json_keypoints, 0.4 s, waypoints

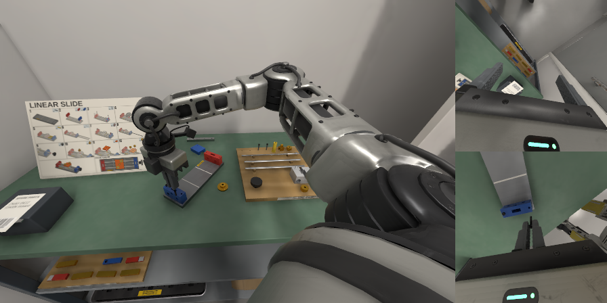R 430 -148 117, 0 0 -100, -96 -29 0, 7. L 420 261 301, 0 0 -100, 0 100 0, 110. Base. Head -43 36. Camera 104 -60 448, 59 -55 -59, -68 -73 0
{"right": {"points": [430.0, -147.5, 236.7, 443.0, -143.8, 116.7, 417.3, -151.6, 116.7]}, "left": {"points": [420.0, 261.4, 421.4, 420.0, 326.5, 301.4, 420.2, 196.5, 301.4]}, "base": [0.0, 0.0, 0.000], "head": [-0.749, 0.628]}

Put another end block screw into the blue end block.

{"right": {"points": [432.5, -152.5, 236.7, 442.2, -149.8, 116.8, 423.0, -155.6, 116.7]}, "left": {"points": [420.1, 261.7, 421.1, 420.0, 326.7, 301.1, 420.2, 196.7, 301.1]}, "base": [-0.1, 0.0, 0.000]}
